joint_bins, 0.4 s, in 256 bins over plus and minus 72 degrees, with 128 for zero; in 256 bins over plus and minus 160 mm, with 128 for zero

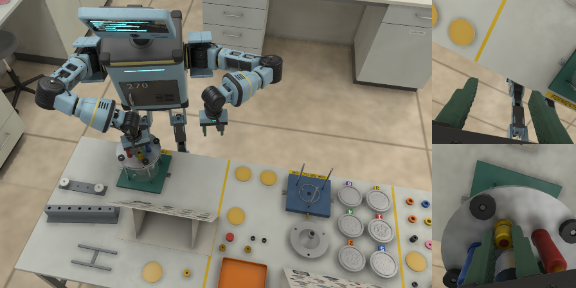R joints 127 17 -117 109 106 -65 69, 396 -47 229, 0 0 -100, 26 -97 0, 19. L joints 125 61 -96 120 -75 95 -120, 388 280 339, 0 0 -100, 1 -100 0, 60. Torso joints 487. Base. Camera 1319 226 1539, -59 4 -81, 7 100 0

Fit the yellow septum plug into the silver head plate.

127 128 127 128 126 129 129 0 128 128 128 128 128 128 128 139 128 128 128 128
